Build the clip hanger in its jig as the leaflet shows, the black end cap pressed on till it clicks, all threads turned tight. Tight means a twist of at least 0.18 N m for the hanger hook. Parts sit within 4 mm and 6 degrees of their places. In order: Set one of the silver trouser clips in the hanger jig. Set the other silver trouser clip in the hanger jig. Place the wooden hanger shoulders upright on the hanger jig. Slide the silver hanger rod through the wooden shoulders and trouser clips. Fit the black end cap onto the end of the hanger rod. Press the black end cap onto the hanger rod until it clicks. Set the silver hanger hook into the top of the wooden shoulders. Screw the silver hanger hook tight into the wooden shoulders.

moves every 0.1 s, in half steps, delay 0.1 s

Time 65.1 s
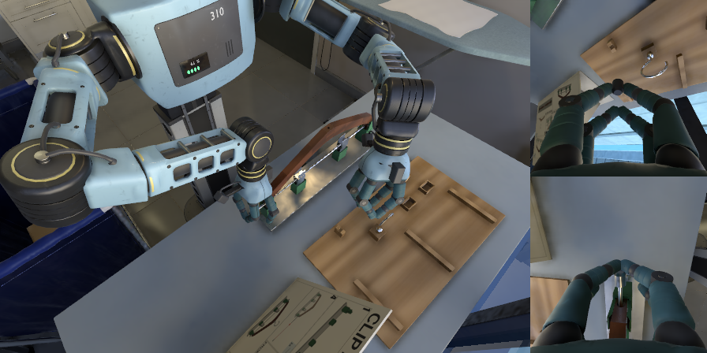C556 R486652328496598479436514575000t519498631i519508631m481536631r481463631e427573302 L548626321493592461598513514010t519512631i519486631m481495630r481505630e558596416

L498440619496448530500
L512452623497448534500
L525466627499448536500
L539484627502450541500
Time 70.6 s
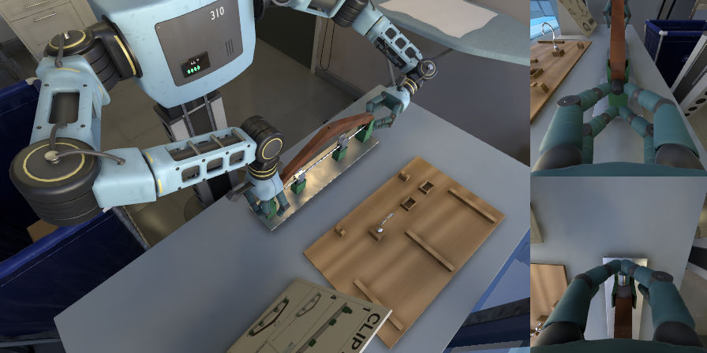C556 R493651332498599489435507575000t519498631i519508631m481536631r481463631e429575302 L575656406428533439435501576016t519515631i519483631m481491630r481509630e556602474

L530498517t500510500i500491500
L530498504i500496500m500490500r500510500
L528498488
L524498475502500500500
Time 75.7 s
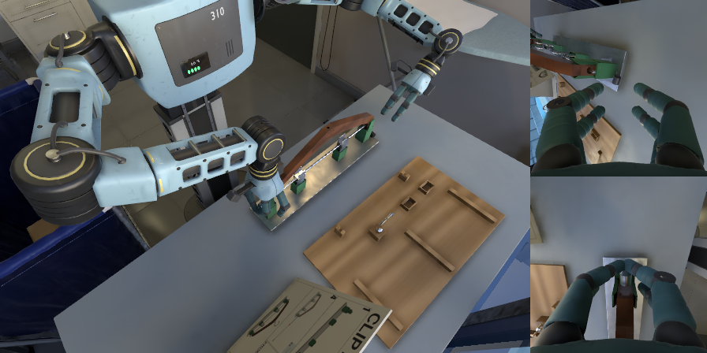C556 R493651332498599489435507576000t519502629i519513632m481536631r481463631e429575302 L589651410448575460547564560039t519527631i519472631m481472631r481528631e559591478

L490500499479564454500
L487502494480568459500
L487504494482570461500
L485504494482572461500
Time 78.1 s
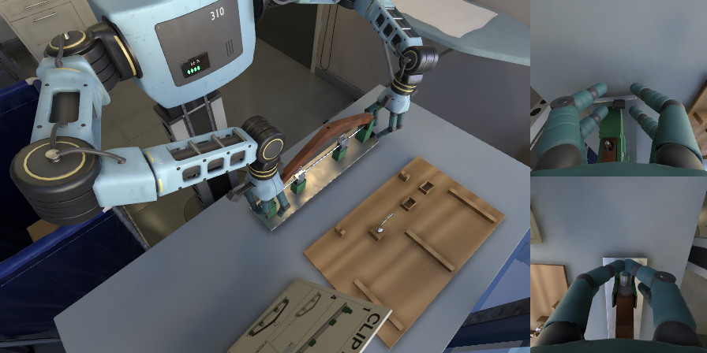C556 R493651332498599489435507576000t519502629i519513632m481536631r481463631e429575302 L581662404479597487554500416029t519522631i519477631m481477631r481523631e558591479

L496514499t500495500i500505500m500505500r500496500
L496506499t500495500i500505500m500505500r500496500
Lt500495500i500505500m500505500r500496500
Lt500495500i500505500m500505500r500496500
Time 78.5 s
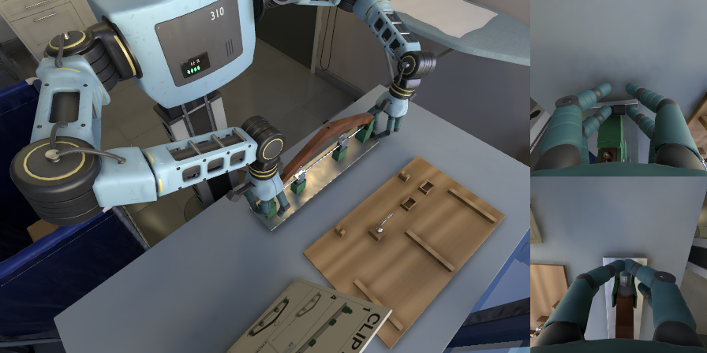C556 R493651332498599489435507576000t519502629i519513632m481536631r481463631e429575302 L580665404479597487553500415015t519515631i519484631m481483631r481519631e558593478

Lt500495500i500505500m500505500r500496500
Lt500495500i500505500m500499500r500501500
Lt500495500i500505500m500499500
Lt500495500i500505500
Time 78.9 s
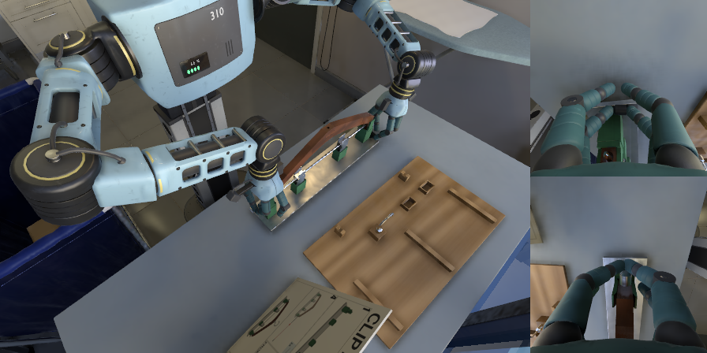C556 R493651332498599489435507576000t519502629i519513632m481536631r481463631e429575303 L580665404479597487553500415004t519509631i519489631m481485631r481518631e558593478

Lt500495500i500505500
Li500505500
Lt500498498i500504497m500505498r500496499
Lt500498498i500504497
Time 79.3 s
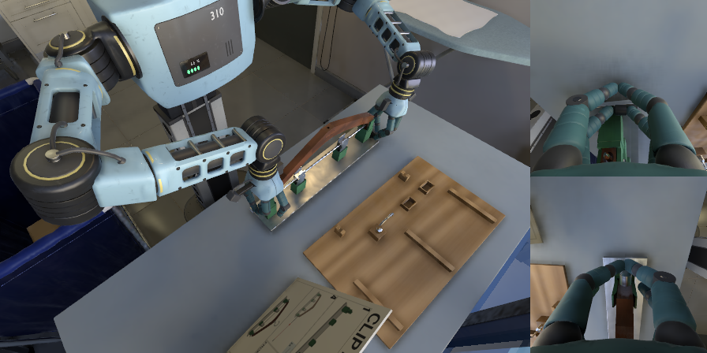C556 R493651332498599489435507576000t519502629i519513632m481536631r481463631e429575303 L580665404479597487553500415000t519506632i519492632m481485631r481519630e558593478

L500500502500502498500
L509488509501510494500t500497499i500505498m500505499r500495499
L520478515504522488500
L528476516505538481500
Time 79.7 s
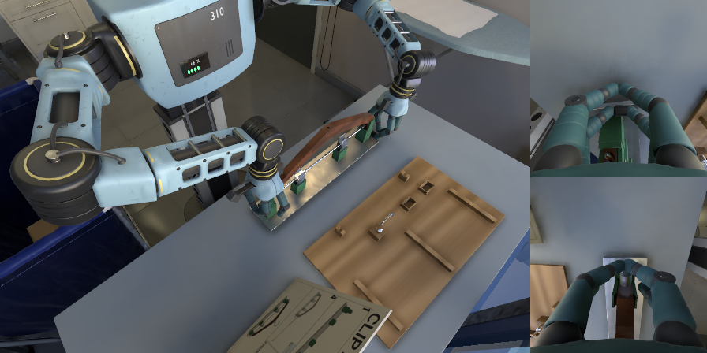C556 R493651332498599489435507576000t519502629i519513632m481536631r481463631e429575303 L582663405482598488548499412000t519506631i519493630m481486631r481518630e558592478

L530484515506550473500
L530492513509558469500
L532498513509558467500
L530508515508554471500
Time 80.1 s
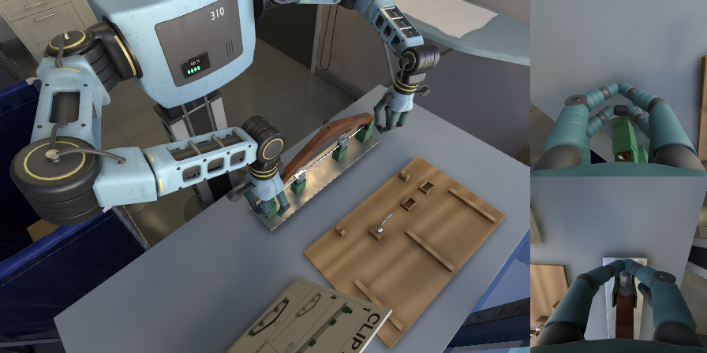C556 R493651332498599489435507576000t519502629i519513632m481536631r481463631e429575303 L588662408496600497516497401000t519506631i519493630m481486631r481518630e558591478

L528516514506548475500
L519522511503534482500
L509524507502520488500i500504498
L502516502
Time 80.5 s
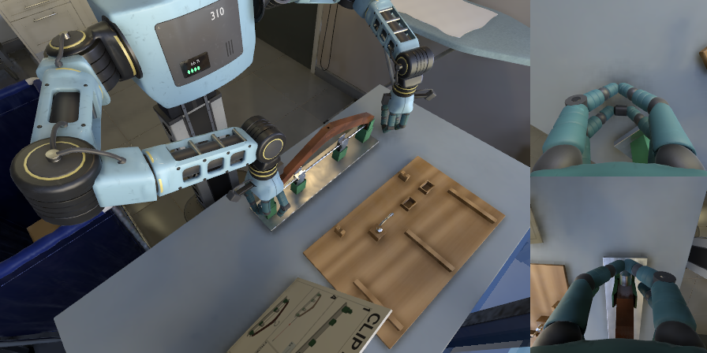C556 R493651332498599489435507576000t519502629i519513632m481536631r481463631e429575302 L593665410508600499493499400000t519506631i519493630m481486631r481518630e558591479

hold
L498500500t500498499
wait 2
Lt500500499i500501499m500503499r500497499
Lt500510501i500492501m500496500r500503500
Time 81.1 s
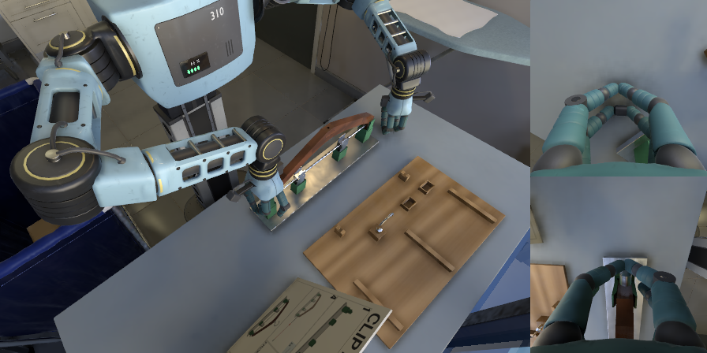C556 R493651332498599489435507576000t519502629i519513632m481536631r481463631e429575303 L593666410509600499492500400000t519506631i519493630m481486631r481518630e558592478

L498500500t500520501i500481501m500488501r500509501
Lt500522501i500479501m500485501r500510501
Lm500484500r500509500
Lt500506500m500486500r500507500
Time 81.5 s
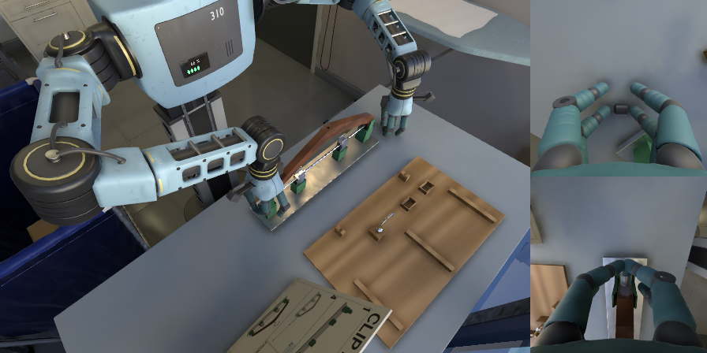C556 R493651332498599489435507576000t519502629i519513632m481536631r481463631e429575303 L593666410509600499492500400033t519526632i519476632m481478631r481525631e558592478

L498502502m500489500r500503500
Li500499500m500493500
hold
hold
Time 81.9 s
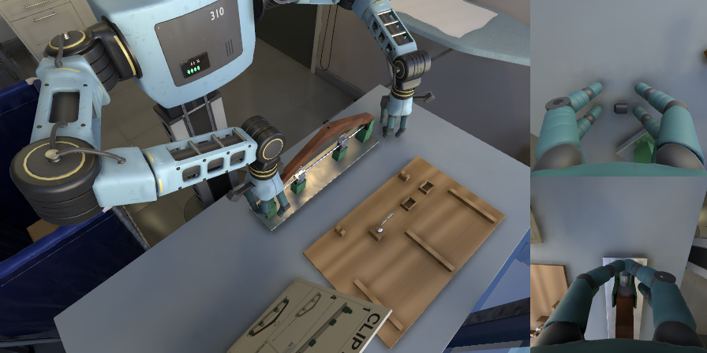C556 R493651332498599489435507576000t519502629i519513632m481536631r481463631e429575303 L593666410509600499492500400042t519529632i519471631m481467631r481529631e558592478

Lm500499500
Lm500501500
hold
Lm500502501
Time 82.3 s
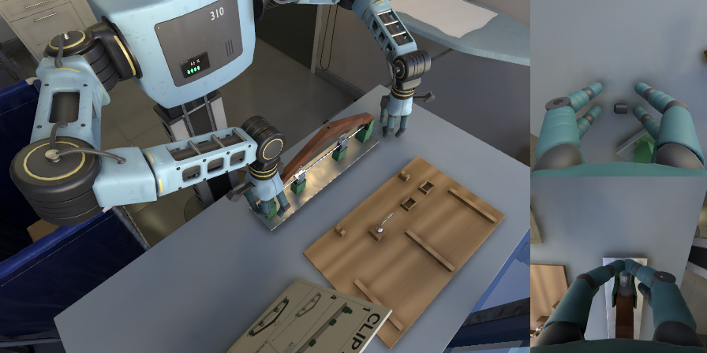C556 R493651332498599489435507576000t519502629i519513632m481536631r481463631e429575303 L593666410509600499492499400042t519529632i519471631m481466631r481529631e558592478

L496486501500496500500m500503501
L496462501500490500500m500504501
L495450503500476498500
L493460505502458498500m500502500
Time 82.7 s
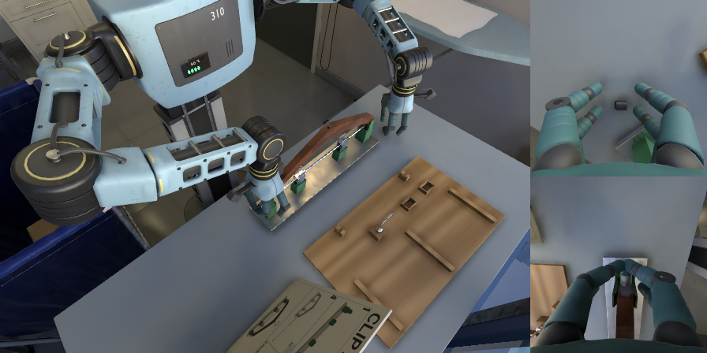C556 R493651332498599489435507576000t519502629i519513632m481536631r481463631e429575303 L593662410509600499498499400042t519529632i519471631m481470632r481529631e558589479

L491478507502444498500
L491488507502436498500
L493492505502434498500
L493492505502434498500
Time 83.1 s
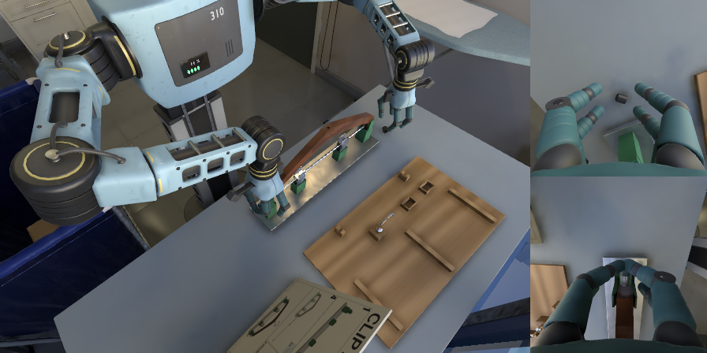C556 R493651332498599489435507576000t519502629i519513632m481536631r481463631e429575302 L592659411509599504534500406042t519529632i519471631m481470631r481530631e558589479

L491492507502434498500
L491494507500434498500
L491496507500434498500
L491498507502434498500
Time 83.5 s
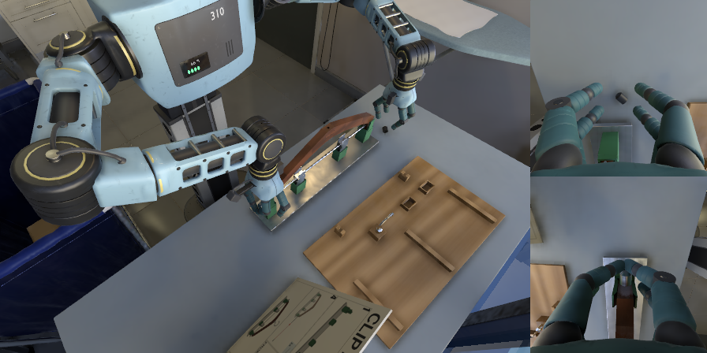C556 R493651332498599489435507576000t519502629i519513632m481536631r481463631e429575302 L591658413508599508569500428042t519529632i519471631m481470631r481530631e559590478

L491500507502434498500
L493500507502434498500
L493502507502436498500
L491502507502436498500
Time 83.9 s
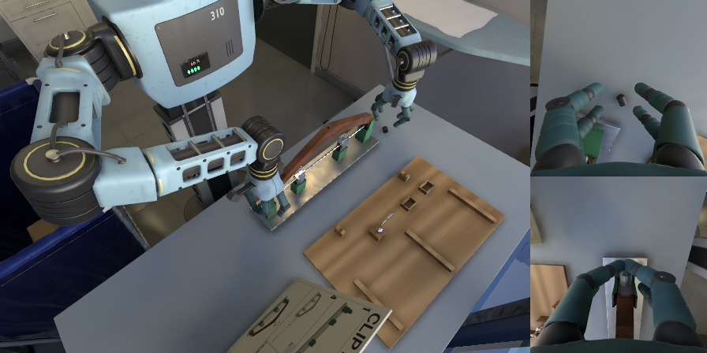C556 R493651332498599489435507576000t519502629i519513632m481536631r481463631e429575302 L590658414505599512590500456042t519529632i519471631m481470631r481530631e559591478

L491502505500444498500
L493500505500454498500
L493500503500468500500
L495498503500482500500
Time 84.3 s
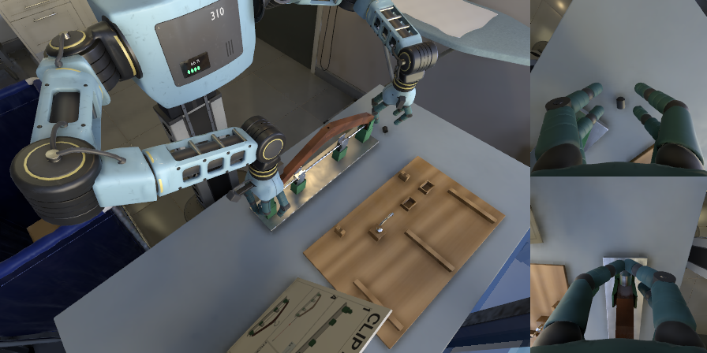C556 R493651332498599489435507576000t519502629i519513632m481536631r481463631e429575302 L589659415502599513599500490042t519529632i519471631m481470631r481530631e559592477

hold
hold
hold
L500512500t500494500i500506500m500506500r500495500
L502524498502502500500
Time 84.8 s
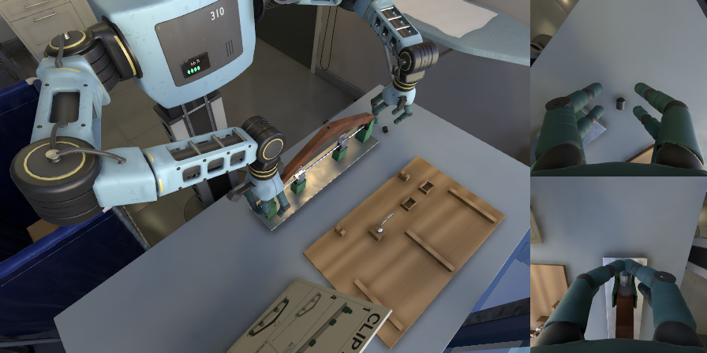C556 R493651332498599489435507576000t519502629i519513632m481536631r481463631e429575302 L589659415501599513600500493042t519529632i519471631m481470631r481530631e559592477

L502534498t500494500i500506500m500506500r500495500
L503534496t500494500i500506500m500506500r500495500
L502526498t500494500i500506500m500506500r500495500
L500518498t500494500i500506500m500506500r500495500
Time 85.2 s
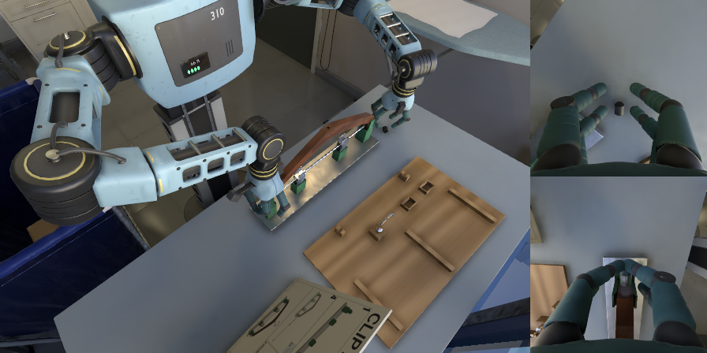C556 R493651332498599489435507576000t519502629i519513632m481536631r481463631e429575302 L590664415501599514600501492028t519522632i519477631m481477631r481524631e558595476

Lt500493500i500506500m500506500r500495500
Lt500494500i500506500m500506500r500495500
Lt500493500i500506500m500506500r500495500
Lt500493500i500506500m500506500r500495500
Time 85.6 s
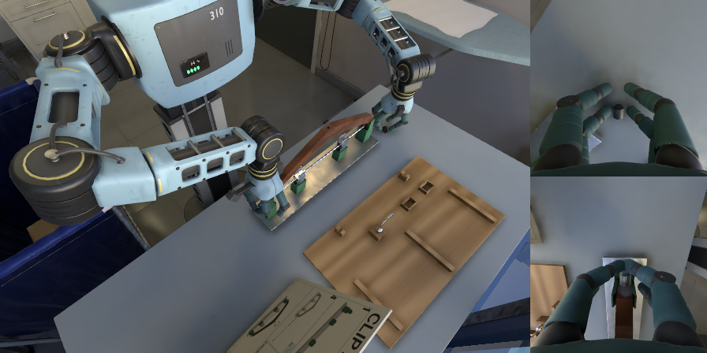C556 R493651332498599489435507576000t519502629i519513632m481536631r481463631e429575303 L590666414501599514600500492011t519513632i519485631m481483632r481518631e558597475

Lt500493500i500506500m500506500r500495500
Li500506500m500506500r500495500
L500502502500500498500i500506500m500501500r500500499
Lt500497499i500503499m500505499r500497499
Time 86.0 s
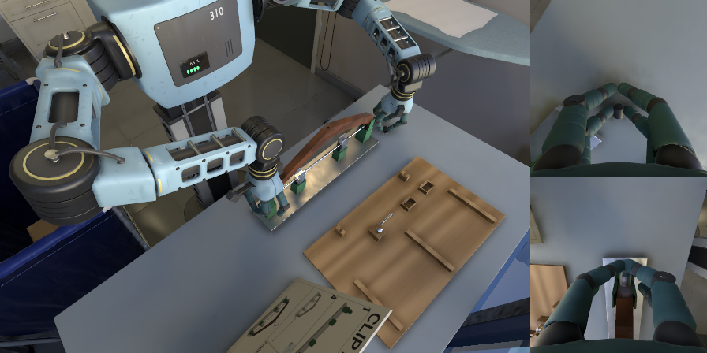C556 R493651332498599489435507576000t519502629i519513632m481536631r481463631e429575303 L590666414501599514600501492000t519506632i519491632m481486632r481514632e558596475

Lt500494497i500507496m500510496r500491497
Lt500495497i500504497m500508497r500493498
Lt500496498
hold
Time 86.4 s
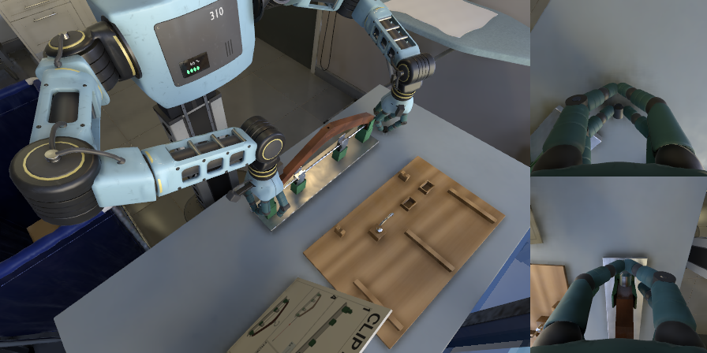C556 R493651332498599489435507576000t519502629i519513632m481536631r481463631e429575303 L590666414501599514600500492000t519504631i519492631m481486631r481514631e558596475

hold
L498468502
L498434502500504500500
L496414501500520500500
R496498501 L490420502500538500500t500498499
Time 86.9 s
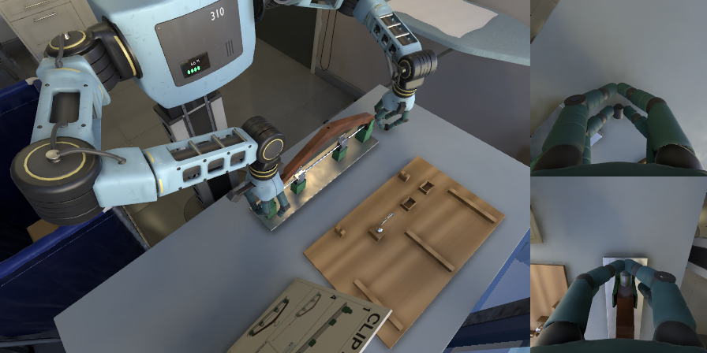C556 R493651332498599489435507576000t519502629i519513632m481536631r481463631e429575303 L590661414501599514600500492000t519504631i519492631m481486631r481514631e559594476

L487438504500554500500i500504498
L485458504500564500500
L487470504498568502500
L485476504498570502500
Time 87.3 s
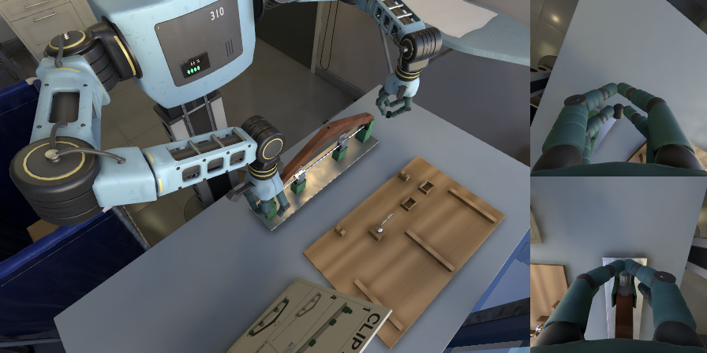C556 R493651332498599489435507576000t519502629i519513632m481536631r481463631e429575302 L589650415505599512593500463000t519505631i519492631m481486631r481514631e559588479

L476484496498566502500
L468494487500558502500
L459510476500538500500
L458520469500520500500
